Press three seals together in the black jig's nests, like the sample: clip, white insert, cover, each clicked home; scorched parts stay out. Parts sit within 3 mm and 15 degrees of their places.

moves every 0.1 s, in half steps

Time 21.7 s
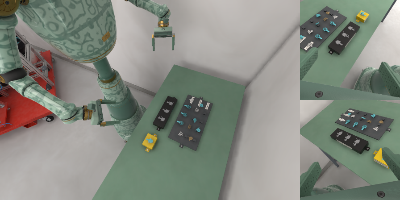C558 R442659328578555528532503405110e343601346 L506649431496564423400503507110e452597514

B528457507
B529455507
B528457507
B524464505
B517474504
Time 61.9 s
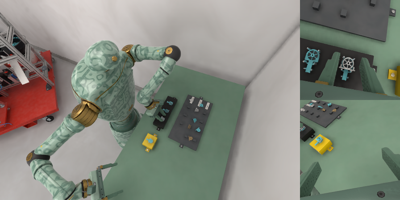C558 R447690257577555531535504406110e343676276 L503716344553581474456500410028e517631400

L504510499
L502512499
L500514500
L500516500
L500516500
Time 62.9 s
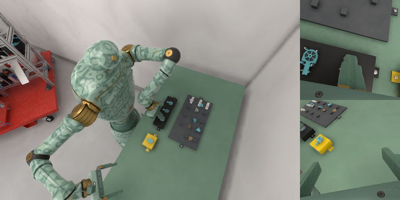C558 R447689257577555531535504406110e343676276 L504719344554579473456500410000e518634399

L500504500
L501488502504504505534
L516476506502516503500e512476541
L535468511501532502500e524470574
L559472517500548500500e534478616
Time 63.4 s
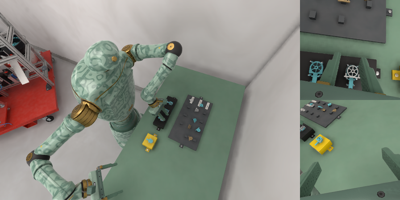C558 R447689257577555531535504406110e343676276 L509715345548581466442500419034e520630407

L576478519498560501500e533492641
L584486521498566501500e523498648
L582490522500566500500e510506631
L575494522500562500500e503516606
L566498519500556500500e497510571
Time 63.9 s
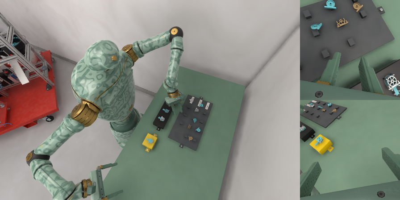C558 R447689257577555531535504406110e343676276 L529712350524581447409500458034e525630441

L559504517500550500500e495498534
L555500512499544498500e498506521
L550498511499538498500e507540530
L545502514500536500500e511568536
L551508515500542500500e513586525
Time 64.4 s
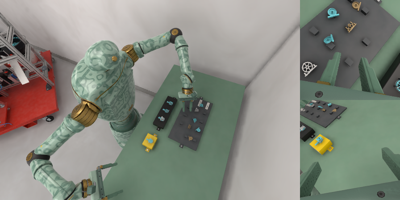C558 R447689257577555531535504406110e343676276 L545712355500581442400500499034e526638450

L562512517500552500500e512588506
L565520522500556500500e512574479
L565524522499556498500
L556526519499552498500
L539522514499538498500
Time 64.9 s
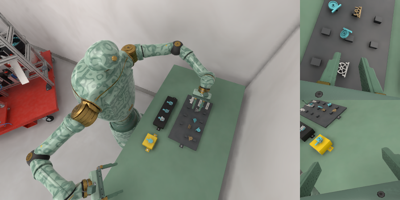C558 R447689257577555531534504406110e343676276 L560718359475581447409499542034e529655443

L523516508499522498500
L511510505
L503502500502504499500
hold
hold
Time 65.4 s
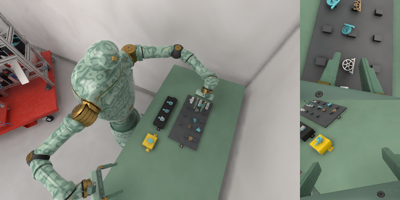C558 R447690257577555531535504406110e343676276 L563720360469581450414500552034e529657437

L498514501
L500526503
L501524502
L500514500
hold
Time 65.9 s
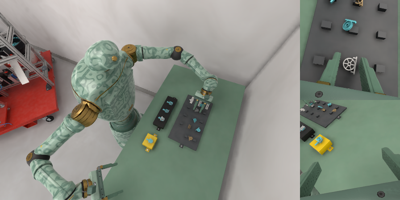C558 R447690257577555531535504406110e343676276 L563725360469581450414500552034e529660436

L498502501500498500466
hold
hold
hold
L500498500
L500490500
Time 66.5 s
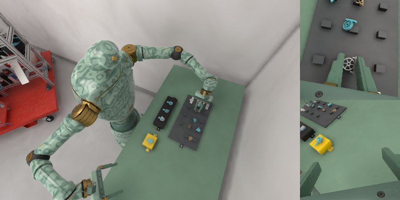C558 R447690257577555531535504406110e343676276 L563725360470581450414500551022e529660437

L497480502
L481462508
L461450518
L431448535499498498500
L405456549
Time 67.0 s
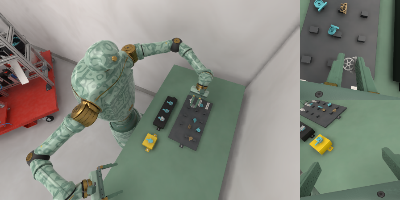C558 R447690257577555531535504406110e343676276 L552714365472581449413501550021e528653448

L390470557498498501500e470470608
L386488557500498503500e464480597
L393504553500498503500
L405510546500498503500
L431516535
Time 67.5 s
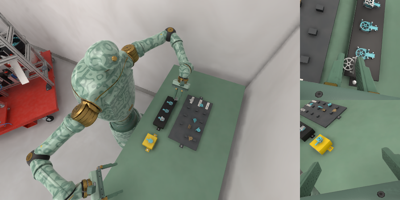C558 R447689257577555531535504406110e343676276 L525713379472581448412501548021e519650473

L456514522501500502500
L480510510
hold
L498500501
hold
L498500497500498500500
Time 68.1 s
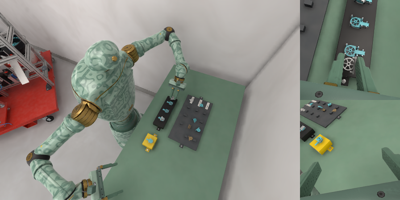C558 R447689257577555531535504406110e343676276 L522715381472581448412500548021e517650476

L490504483500496500500
L481510467500496500500
L482512468
L486512478
L493512490
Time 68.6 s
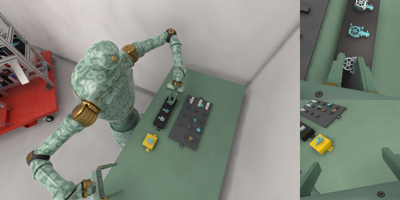C558 R447690257577555531535504406110e343676276 L518717375473581448411500546021e520651472

L496512498
L500510500
L500510500e502498496
L500512500
L501514502
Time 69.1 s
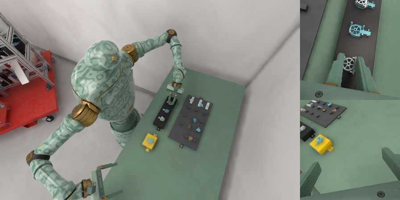C558 R447689257577555531535504406110e343676276 L518720374473581448411500546021e521652470

L500520503
L500524503
L501524502
hold
hold
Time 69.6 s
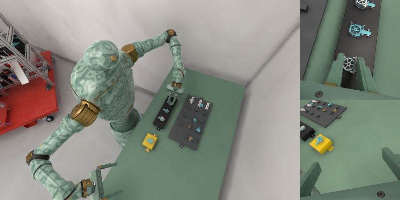C558 R446689257577555531535504406110e343676276 L518720374473580447411501546022e520652471

L500512503
L498502501
L498498501
L498498501502500499510
L500498500500500500509
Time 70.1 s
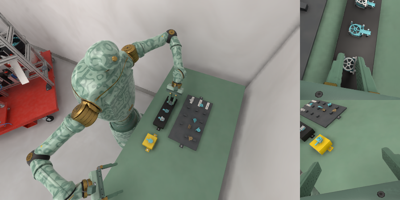C558 R447689257577555531535504406110e343676276 L518720374473581448411500546032e521652471

hold
hold
hold
L498492501
L501482502500498500504
L521470505500486500500
